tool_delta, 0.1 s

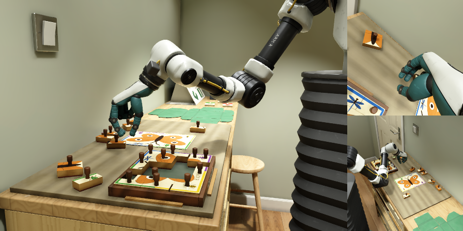R -122 191 771, -1 100 -1, -99 -1 12, 13, tips 15 32 124, 24 61 126, 7 61 125, -10 40 66, -21 40 59. Base. Camera 277, 0 19 98, 100 -1 0

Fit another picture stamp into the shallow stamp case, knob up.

R450529499501499529501t500500500i500500500m500500500l500500500 B500500500
